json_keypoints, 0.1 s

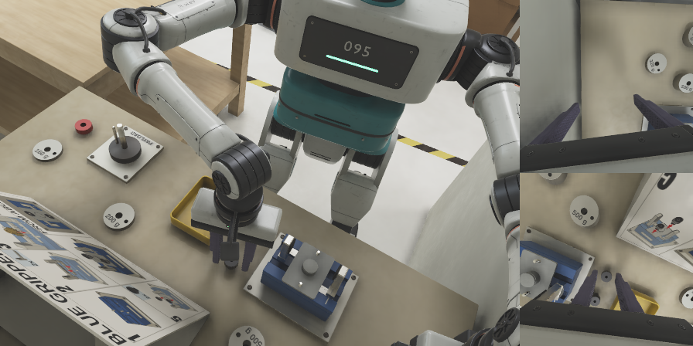R 503 -84 32, 0 0 -100, 10 -99 0, 42. L 626 241 99, 0 0 -100, 0 -100 0, 128. Camera 811 6 702, -60 -13 -79, -34 93 10
{"right": {"points": [503.3, -84.6, 152.4, 500.1, -53.5, 32.5, 506.4, -115.4, 32.4]}, "left": {"points": [625.8, 241.1, 219.0, 625.7, 167.1, 99.0, 625.6, 315.1, 99.0]}}

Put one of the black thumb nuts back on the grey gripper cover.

{"right": {"points": [502.9, -84.5, 149.6, 499.9, -56.4, 29.7, 505.7, -112.3, 29.5]}, "left": {"points": [625.8, 241.2, 218.9, 625.7, 167.2, 98.9, 625.6, 315.2, 98.9]}}
